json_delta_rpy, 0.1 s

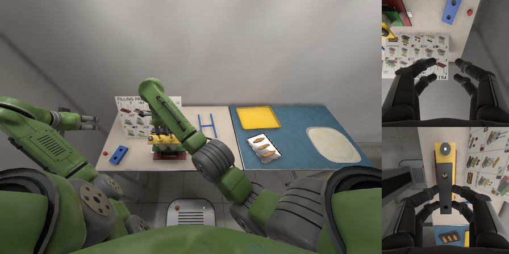R 458 133 1124, 0 0 -100, 100 0 0, 20, tips 19 -18 146, 18 18 146, -18 18 145, -18 -18 145. L 443 461 1195, 50 -1 -87, 0 100 -1, 36, tips 18 26 146, 18 -26 146, -18 -26 146, -18 26 147. Base. Camera 104 2 1669, 56 -1 -83, -1 -100 0

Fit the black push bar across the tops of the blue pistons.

{"right": {"position": {"x": 0.5, "y": -0.6, "z": -2.8}, "rotation": {"roll": -0.1, "pitch": -0.1, "yaw": 0.2}, "grip": 0.04}, "left": {"grip": 0.29}}
